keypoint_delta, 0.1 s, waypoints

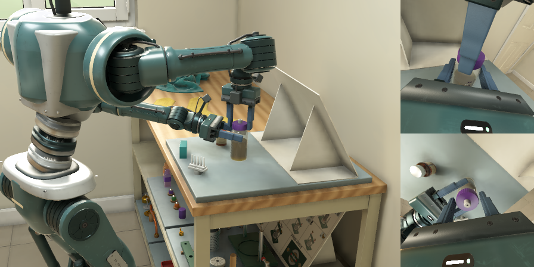R 128 555 1519, 0 100 -1, 88 -1 -48, 55. L 132 589 1518, 95 16 -27, -27 -1 -96, 53. Base. Camera 692, 0 36 93, 100 -1 0

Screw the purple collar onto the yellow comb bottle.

R501500500491500478507501521 L500502498502497507498498498 B500500499
